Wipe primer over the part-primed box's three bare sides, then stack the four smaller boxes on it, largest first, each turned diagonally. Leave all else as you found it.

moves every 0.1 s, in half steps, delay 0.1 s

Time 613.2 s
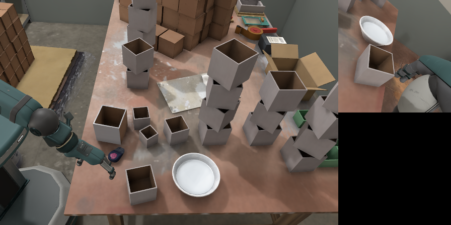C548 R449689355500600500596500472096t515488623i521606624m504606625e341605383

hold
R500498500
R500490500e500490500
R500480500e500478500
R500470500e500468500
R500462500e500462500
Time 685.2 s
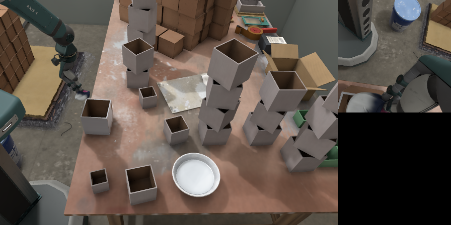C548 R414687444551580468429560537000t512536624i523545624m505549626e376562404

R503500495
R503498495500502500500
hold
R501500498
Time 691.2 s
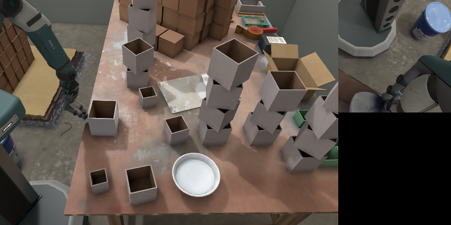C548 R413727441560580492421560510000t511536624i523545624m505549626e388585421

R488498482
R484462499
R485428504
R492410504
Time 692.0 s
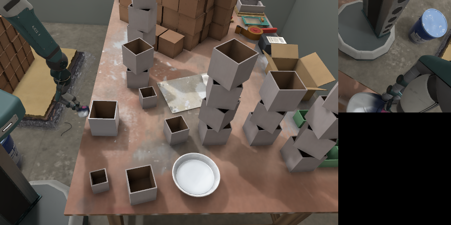C548 R411706438560580493421560510000t512536624i523545624m505549626e380568409

R504482501
hold
hold
hold
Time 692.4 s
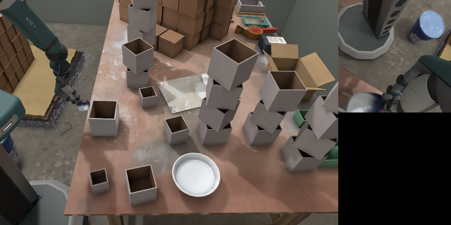C548 R412699438560580493421560510000t512536624i523545624m505549626e378564406

R506496499
R513498499
R513520492
R509546484
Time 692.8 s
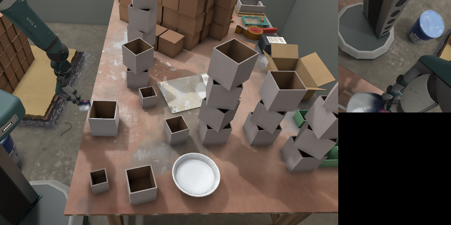C548 R413699438560580493421560510000t512536624i523545624m505549626e378564405

R505574489
R505594496
R503602499
R503596495
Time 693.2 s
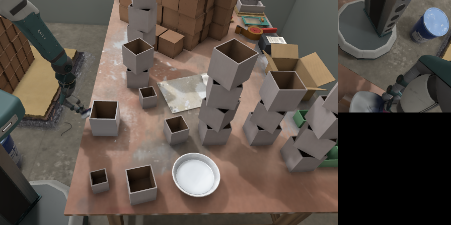C548 R415714436560580492421560510000t511536624i523545624m505549626e385574412

R504566473
R504532455
R497510462
R489498485
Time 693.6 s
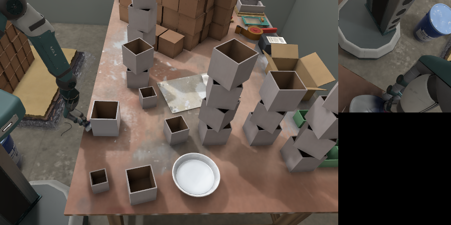C548 R416728431560580492421560510000t511536624i523545624m505549626e392584417

R484462506
R483426518
R484406523
R487404525500498500500
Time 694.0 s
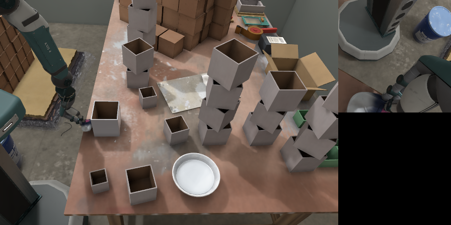C548 R413721431560580493421560510000t512536624i523545624m505549626e388577414

R495406528500494500500
R501406527499490502500
R504404527499488502500
R504410527500488500500
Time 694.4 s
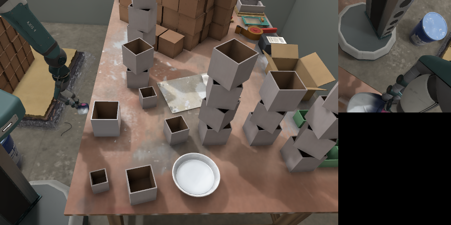C548 R411700436560580495421560507000t512536624i523545624m505549626e378564405

R505446518500492500500
R503482507
hold
hold
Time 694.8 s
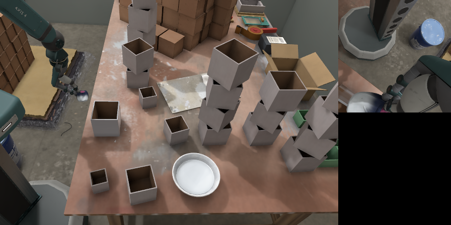C548 R412688440560580499420560502000t512536624i523545624m505549626e373558400

R510518475500502500500
R521536451500504500500
R531548441500506500500
R533554445
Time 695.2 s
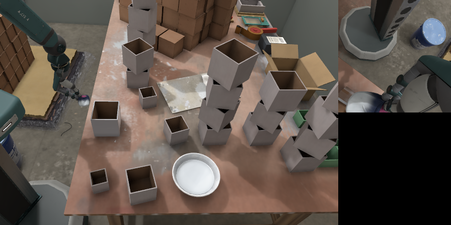C548 R414691435560580498420560503000t512536624i523545624m505549626e375559400

R522556464500502500500
R511558488
R506574499
R506594502
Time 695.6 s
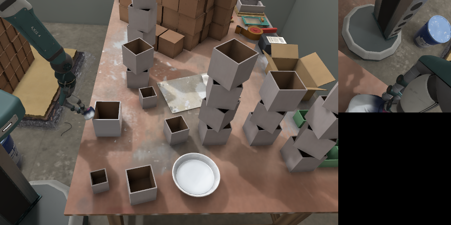C548 R419704428560580496420560505000t512536624i523545624m505549626e384565403

R507602500
R507596497
R505566482
R505532467
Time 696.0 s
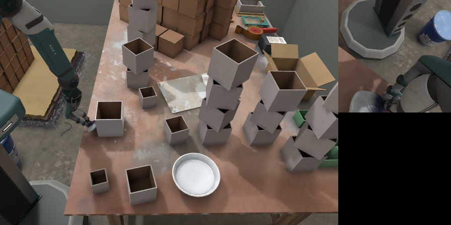C548 R421724428560580496420560505000t512536624i523545624m505549626e394581412

R498512472
R490502490
R480486530
R476472566
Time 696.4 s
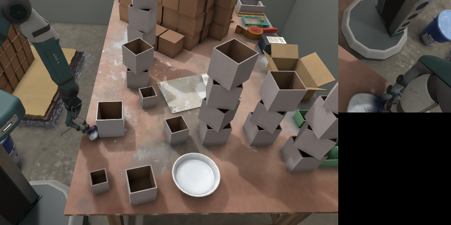C548 R420729423560580497420560505000t512536624i523545624m505549626e397584412

R484466584
R493466585
R502466586
R506470579
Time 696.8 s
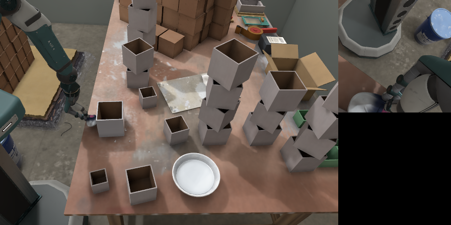C548 R417722439560580496420560505000t512536624i523545624m505549626e389581417

R509502550
R510536517
R509544501
R503534495
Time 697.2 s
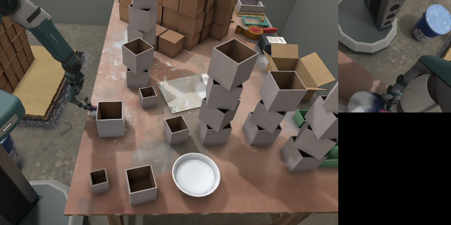C548 R418722450560580496420560505000t512536624i523545624m505549626e387584421

R505524475
R507518454
R500512461
R491500482
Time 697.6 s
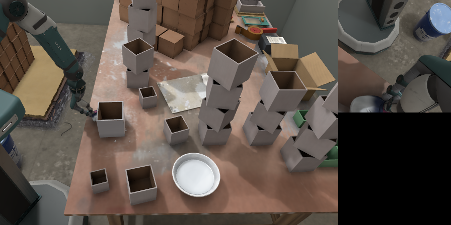C548 R420728445560580497420560505000t511536624i523545624m505549626e390588421

R487464498
R485428504
R490410508
R497408508
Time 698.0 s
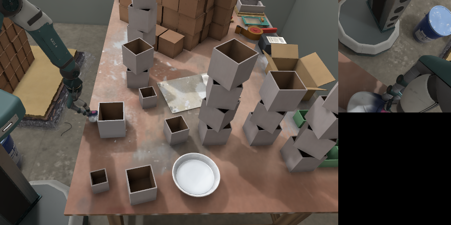C548 R417721444560580497420560505000t512536624i523545624m505549626e387581418

R506410509
R513416509
R517444507
R516480501
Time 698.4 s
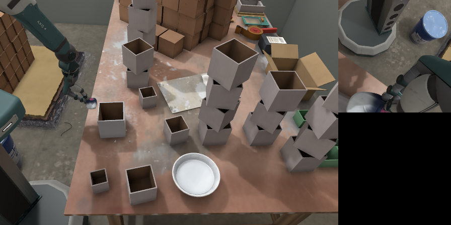C548 R418701446560580497420560505000t512536624i523545624m505549626e381569410

R513518495
R509548487
R506574487
R503594495
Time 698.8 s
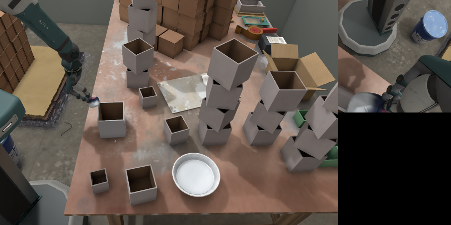C548 R421704445560580496420560505000t512536624i523545624m505549626e383570410

R503602499
R502596497
R505566475
R506534456
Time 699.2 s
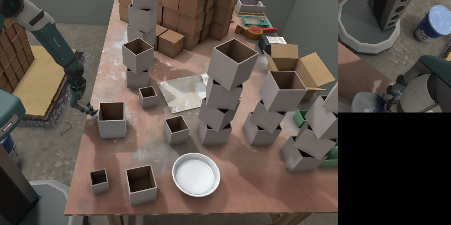C548 R421724444560580496420560505000t512536624i523545624m505549626e391585419

R497512462
R488498482
R485462497
R486428503
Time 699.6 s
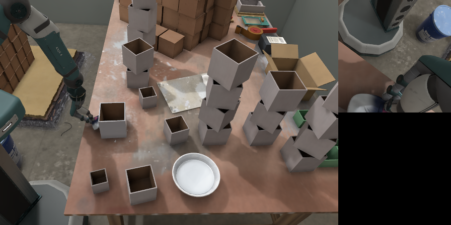C548 R421728437560580497420560505000t512536624i523545624m505549626e393586418

R491410503
R498408503
R507410505
R514416505
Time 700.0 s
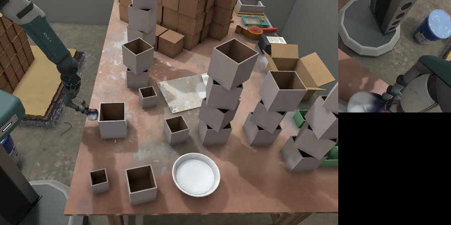C548 R419711438560580497420560505000t512536624i523545624m505549626e386573411

R518444502
R517480500
R513518495
R509548487
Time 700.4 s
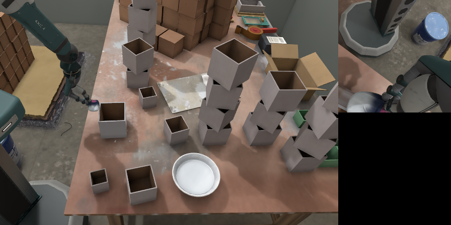C548 R422699438560580497420560505000t512536624i523545624m505549626e383566405

R505574489
R503594495
R503602499
R503596499
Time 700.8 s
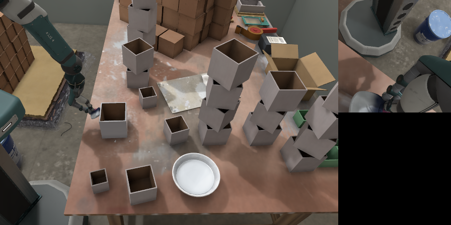C548 R424714436560580496420560505000t512536624i523545624m505549626e390575411

R502558501
R500520500
hold
hold
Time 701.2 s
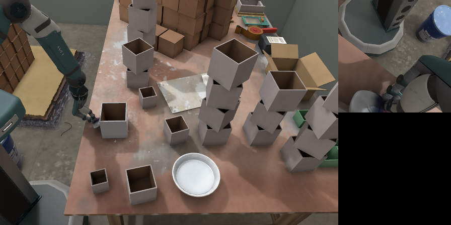C548 R424727437560580496420560505000t512536624i523545624m505549626e394586416

hold
hold
R504506476
R507514454
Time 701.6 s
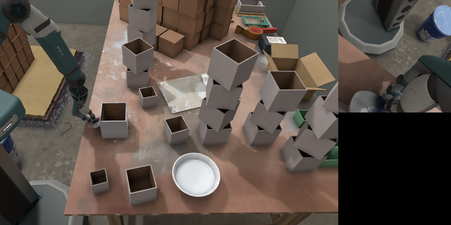C548 R424727436560580497420560505000t512536624i523545624m505549626e394585416

R500512461
R490498483
R485462497
R486428503
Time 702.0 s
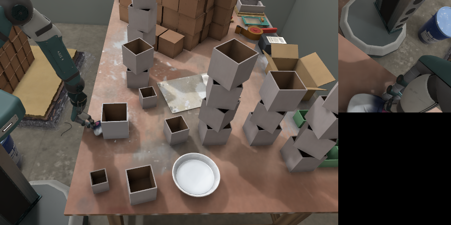C548 R424728430560580497420560505000t512536624i523545624m505549626e397585414

R491412503
R498410506
R507410507
R513414506
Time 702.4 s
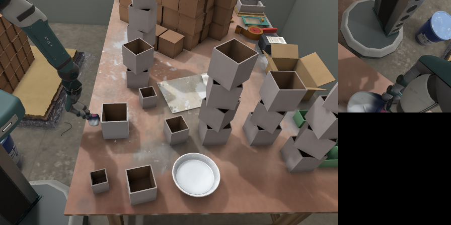C548 R422711431560580497420560505000t512536624i523545624m505549626e389572407

R515444503
R517482500
R515520493
R511546488
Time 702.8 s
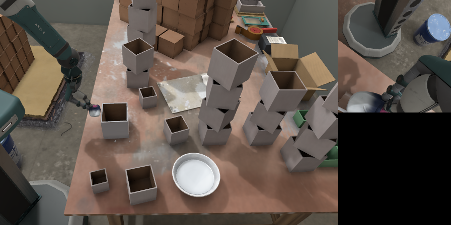C548 R425699431560580497420560505000t512536624i523545624m505549626e384565402

R507574490
R505594496
R503602499
R502596497
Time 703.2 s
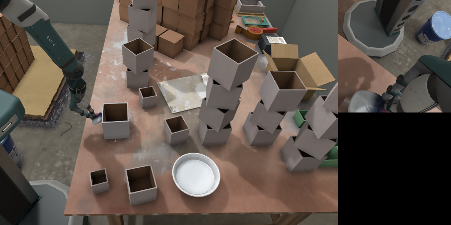C548 R427714429560580496420560505000t512536624i523545624m505549626e392574407

R504566476
R507532461
R499512466
R490498486
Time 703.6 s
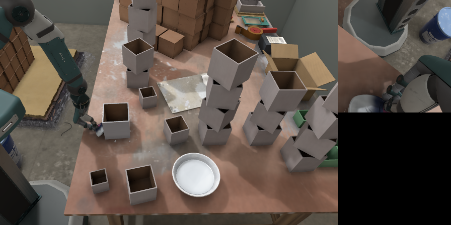C548 R428728425560580497420560505000t511536624i523545624m505549626e400585411

R483460508
R479424520
R480404522500502500500
R484402520501504498500
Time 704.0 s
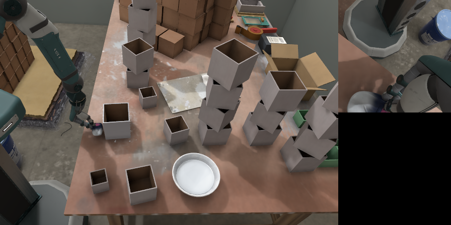C548 R425720426560580497420560505000t512536624i523545624m505549626e395578409

R492402512502508497500
R499400504505512496500
R504400498505516496500
R505400493506518495500
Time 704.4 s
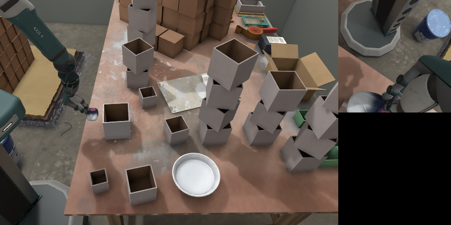C548 R423699428562578495422562511000t512536624i523545624m505549626e383563400

R507400493506518495500
R506400492506516495500
R506400492508516496500
R507400493508518496500
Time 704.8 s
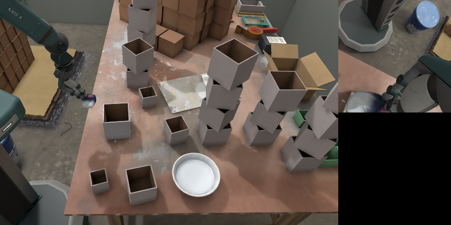C548 R423677427564576491427564523000t512536624i523545624m505549626e371552386

R507400493508518496500
R507406493508516496500
R506442495504510498500
hold
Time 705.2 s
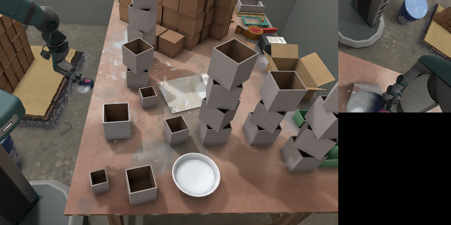C548 R424655425566574488433565536000t512536624i523545624m505549626e359546374

hold
hold
hold
R537512482504514498500
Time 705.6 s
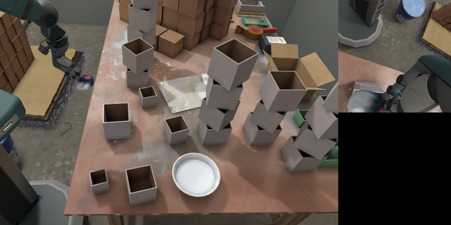C548 R425653425565575487434565537000t512536624i523545624m505549626e358546373

R575526464506528495500
R593534457506532495500
R591532456506530495500
R589532455507530493500
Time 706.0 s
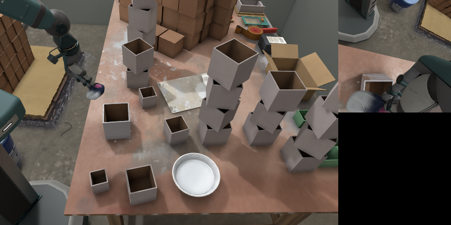C548 R438658419564573479442565549000t512536624i523545624m505549626e365548376

R592532454506528492500
R593532452506528492500
R592532454506526492500
R592532454506524492500
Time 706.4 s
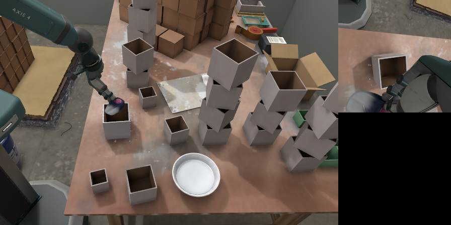C548 R457664410562572468457565563000t512536624i523545624m505549626e378552378

R592532454506524492500
R593532452507524490500
R590532453506522492500
R590532453506520492500
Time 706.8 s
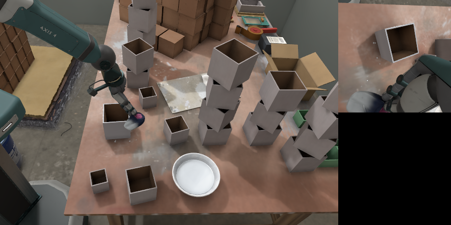C548 R476671400559570460473564572000t512536624i523545624m505549626e392559378

R590532453504520491500
R592532454505520489500
R591532456505518489500
R589532455504518491500
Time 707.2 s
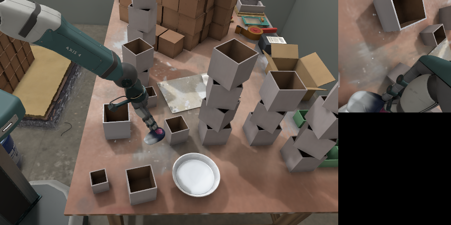C548 R496678390556569454489562578000t512536624i523545624m505549626e405569376

R589532455504518491500
R591532456504516491500
R591532456504516491500
R591532456504516491500
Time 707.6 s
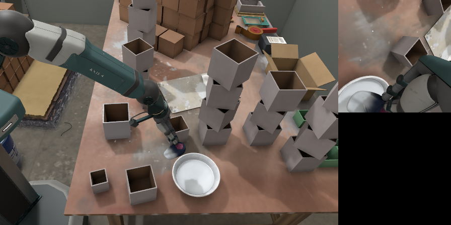C548 R515685381554567449502560580000t512536624i523545624m505549626e417583373

R589532455504514491500
R589532455505514489500
R584530458505514489500
R553520476
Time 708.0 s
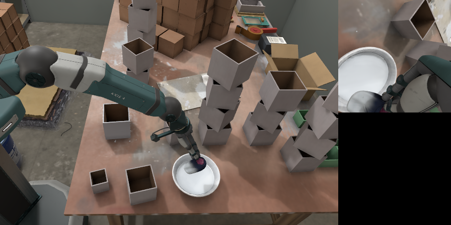C548 R534692371551566445515556581000t512536624i523545624m505549626e427602369

R520506492
R503498499
hold
hold
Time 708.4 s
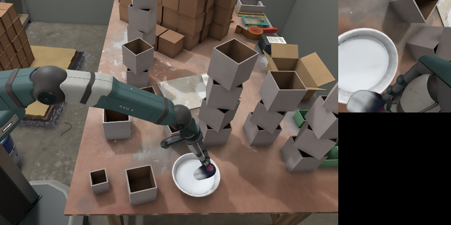C548 R541694368551565444520555581000t512536624i523545624m505549626e429612368

R501532498
R501560498
R501570498
R501562498
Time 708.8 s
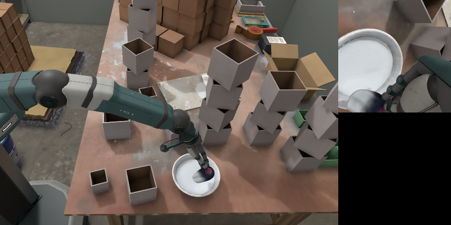C548 R541701368551565444520555581000t512536624i523545624m505549626e430616368

R500556500
R500554500
R499556502
R499552502
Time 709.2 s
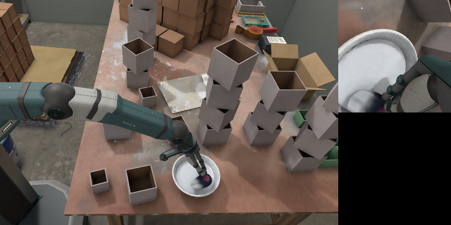C548 R542714367551565444520555581000t512536624i523545624m505549626e431627368

R500530500
hold
R500500500
hold
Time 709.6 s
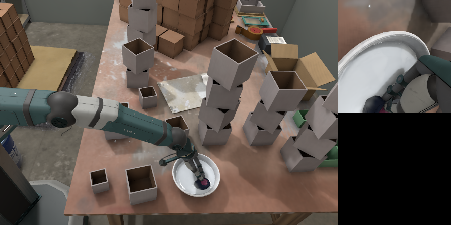C548 R541721367551565444520555581000t512536624i523545624m505549626e431634368

hold
R500494500
R500474500
R500452500
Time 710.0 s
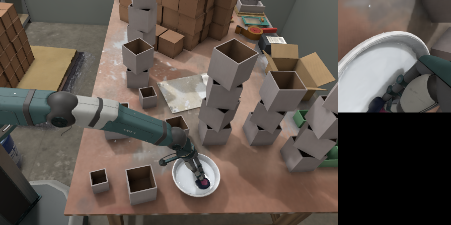C548 R541721368551565444520555581000t512536624i523545624m505549626e431633368

R498442499
R498442499
R501442498
R501442498
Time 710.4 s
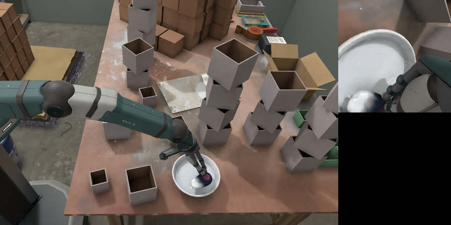C548 R541709368551565444520555581000t512536624i523545624m505549626e431622368

R498442499
R498446499
R500466500
hold
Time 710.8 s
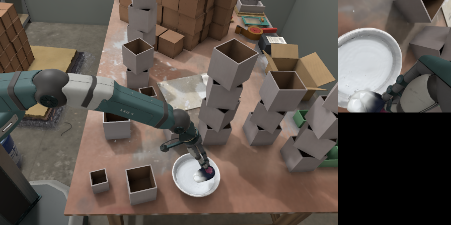C548 R541697368551565444520555581000t512536624i523545624m505549626e430613368

R501498498
hold
hold
hold
